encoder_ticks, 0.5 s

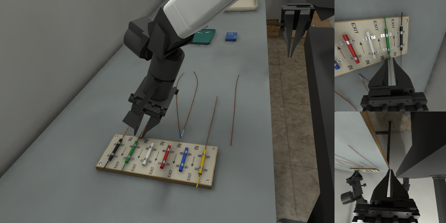R joints 6 -23 151 41 43 -74, 224 -185 880, 4 74 -67, -100 8 3, 4. L joints 25 39 90 30 99 -63, 524 156 832, 39 -1 -92, 92 6 39, 14. Camera 290 520 1214, 32 -72 -61, -94 -33 -10
2120,1788,3766,2518,2533,1211,4,2333,2490,3072,2388,3178,1328,14

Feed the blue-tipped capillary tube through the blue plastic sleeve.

2120,1788,3766,2518,2533,1211,4,2377,2521,2932,2530,3172,1428,14
